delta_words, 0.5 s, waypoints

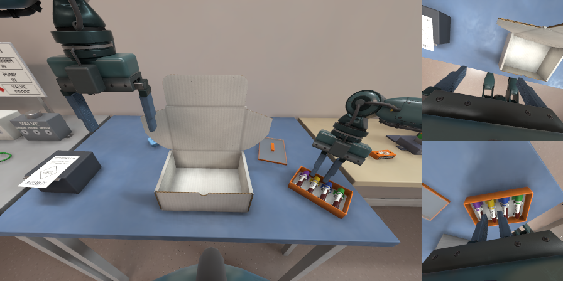R 319 349 294, -23 95 -22, 75 3 -67, 22. L -178 157 261, 0 100 0, 100 0 0, 110. Base. Head 0 37. Camera 1251, 0 60 80, 100 0 0

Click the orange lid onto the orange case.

R left 47 up 18 away 116 tipaway 23 ccw 16 tipright 14 open 8 L right 0 B500500500
